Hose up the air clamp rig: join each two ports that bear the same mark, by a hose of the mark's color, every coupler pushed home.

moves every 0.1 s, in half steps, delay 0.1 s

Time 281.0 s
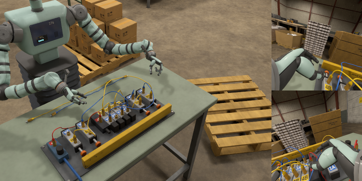C539 R440716498586549514517498401019t513517604i513561605m506536563e327719515 L533716560477550417404501527019t513483604i513439606m506464562e459718637

hold
hold
R485502502496496510500 L482498511509502490500
R469506505491492522500 L464500519517506481500
R458510508485490532500 L446500527527510473500
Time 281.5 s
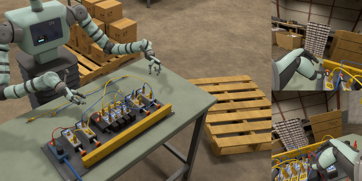C539 R438717499583554514519497402019t513517604i513561605m506536563e326718514 L531716562479556419404505528019t513483604i513439606m506464562e459719638

R452514511479488538500e483472468 L434502535532512467500
R453518514475488542500e487474472 L433504539535512464500
R455522514473492543500e496484483 L436508539538512464500
R458526514470494543500 L447514538539508465500
R460528515468492541500 L460522539542506465500e476510532
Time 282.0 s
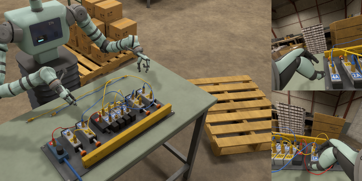C539 R424723502556583505531484406019t513517604i513561605m506536563e322712508 L515719572495582444412524542019t513483604i513439606m506464562e451724651

R460526518468492541500 L467526540543504466500
R460528518470494543500 L471530538544502469500
R460528518470494543500e512508508 L472530540544502469500
R458528516468494541500e509510511 L474530541542502468500
R458528516470494540500e508514515 L475532540542502468500
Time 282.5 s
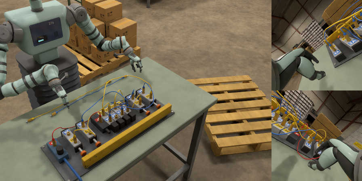C539 R412732505519596479546472416019t513517604i513561605m506536563e324713509 L507728584523595481422530555019t513483604i513439606m506464562e444726660

R460530518471494541500e508518521 L474534538542502468500
R460532518473494543500e508520524 L474534538542502468500
R460532521478492545500e507520525 L471536538544502469500
R462532522484492548500e509524529 L461540538547502475500
R463534523490492550500e508526534 L450542535549500482500
